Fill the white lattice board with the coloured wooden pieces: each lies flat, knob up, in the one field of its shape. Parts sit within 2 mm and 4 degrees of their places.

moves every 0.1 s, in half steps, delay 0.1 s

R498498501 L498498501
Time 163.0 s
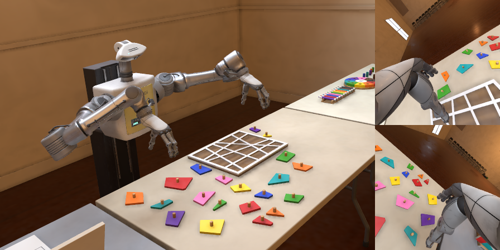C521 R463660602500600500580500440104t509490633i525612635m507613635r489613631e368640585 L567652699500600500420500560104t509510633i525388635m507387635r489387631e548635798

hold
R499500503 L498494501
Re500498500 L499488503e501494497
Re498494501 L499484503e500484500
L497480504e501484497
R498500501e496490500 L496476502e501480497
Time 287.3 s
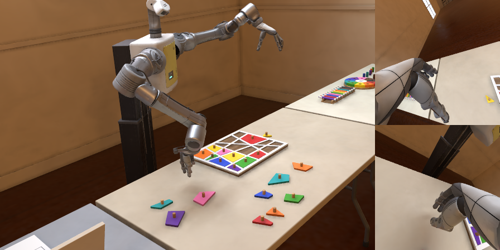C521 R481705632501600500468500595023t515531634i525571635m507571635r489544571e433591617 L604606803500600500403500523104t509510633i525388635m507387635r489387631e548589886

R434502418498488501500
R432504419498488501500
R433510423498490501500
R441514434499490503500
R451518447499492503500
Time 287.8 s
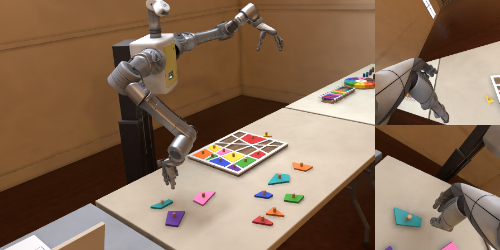C521 R463707610501600500459500591023t515531634i525571635m507571635r489544571e430591618 L604606803500600500403500523104t509510633i525388635m507387635r489387631e548589886

R466520464498494501500
R479520479
R491512491
hold
hold
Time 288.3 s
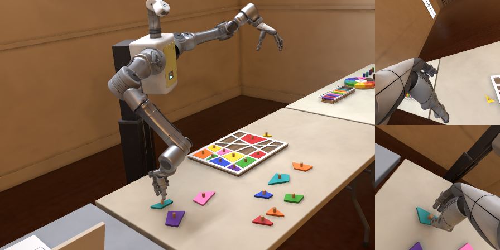C521 R457712602500600501456499590023t515531634i525571635m507571635r489544571e430595617 L605606803500600500403500523104t509510633i525388635m507387635r489387631e548589886

hold
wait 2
R500498504
hold
R499496503
hold
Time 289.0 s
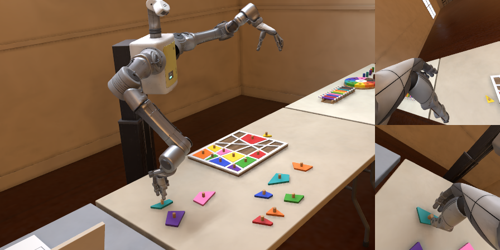C521 R457712602500600500456500590023t515531634i525571635m507571635r489544571e430595617 L604606803500600500403500523104t509510633i525388635m507387635r489387631e548589886

hold
R499508503t500501500m500498500
R497518504t501504500i500496500m500495500
R497526504m500495500e511520499
R499526503t501504500i500496500m500495500
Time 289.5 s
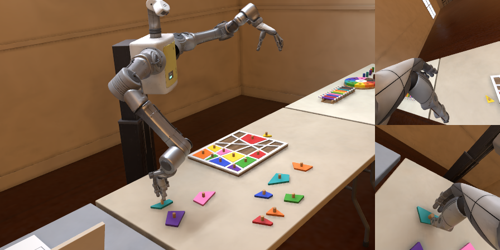C521 R457713602500600500456500590020t516532634i525570635m507568635r489544571e431597617 L604606803500600500403500523104t509510633i525388635m507387635r489387631e548589886

R501520502t500503500i500496500m500495500
R497514504t500503500i500496500m500495500
R497506504t500503500i500496500m500495500
Rt501503500i500496500m500495500
Rt500501500i500496500m500495500
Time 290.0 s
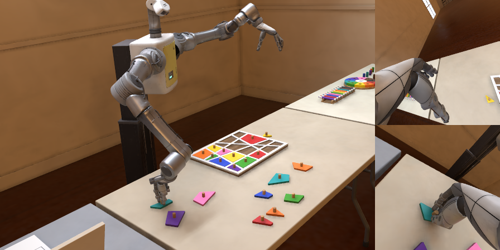C521 R457719603500600500456500590007t516538634i525563635m507560636r489544571e432601617 L604606803500600500403500523104t509510633i525388635m507387635r489387631e548589887

Rt500502499i500499499m500499499
Rt500504499r500500498
Rt501506499i500499500m500499499r500500497
R498494501t500505499r500500497
R499480503t500503499i499497499m500497499r500501497
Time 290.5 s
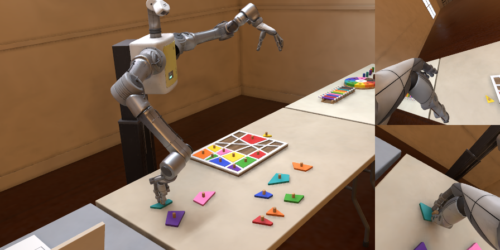C521 R457719603500600500456500590005t517539634i526562636m507558635r489544569e432601617 L604606803500600500403500523104t509510633i525388635m507387635r489387631e548589886

R504464507
R518450520
R532442537
R550448554
R564458567
